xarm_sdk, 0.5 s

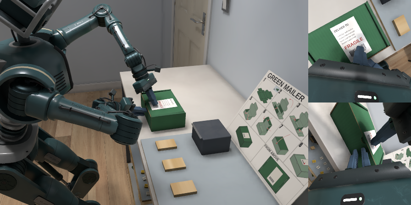R 439 25 832, 88 30 -37, 44 -21 87, 12. L 495 35 868, 37 -31 -87, -66 -75 -1, 0. Base. Camera 267 -1030 1479, 18 85 -49, 98 -21 0
right.set_servo_cartesian([439.0, 25.2, 832.4, 113.2, -18.7, 101.0])
right.set_gripper_position(93)
left.set_servo_cartesian([495.0, 34.5, 868.2, -179.0, -29.0, -41.7])
left.set_gripper_position(0)
base.move(0.0, 0.0, 0.0)

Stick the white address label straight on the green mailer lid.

right.set_servo_cartesian([431.9, -2.1, 854.1, 117.1, -19.1, 101.2])
right.set_gripper_position(402)
left.set_servo_cartesian([488.7, 60.2, 892.3, -179.6, -28.2, -41.4])
left.set_gripper_position(309)
base.move(0.2, -0.1, 0.0)
